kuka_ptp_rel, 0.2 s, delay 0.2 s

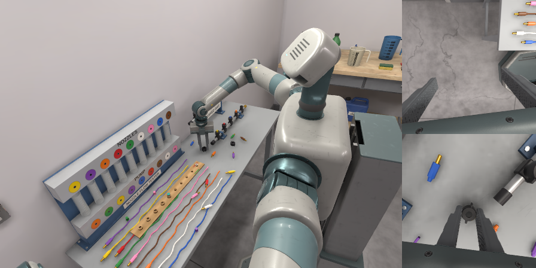R joints 90 54 -114 104 -96 66 -62, 563 -352 23, -1 0 -100, -92 -39 0, 28. L joints 18 108 -22 111 105 -81 14, 397 602 261, 0 0 -100, 0 -100 0, 128. Torso joints 773. Base. Camera 76 613 876, 38 -73 -57, -91 -40 -9

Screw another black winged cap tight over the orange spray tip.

R: PTP_REL {A1 2.94, A2 4.10, A3 1.13, A4 0.97, A5 1.97, A6 3.25, A7 -2.23}
R: GRIP(17.8)
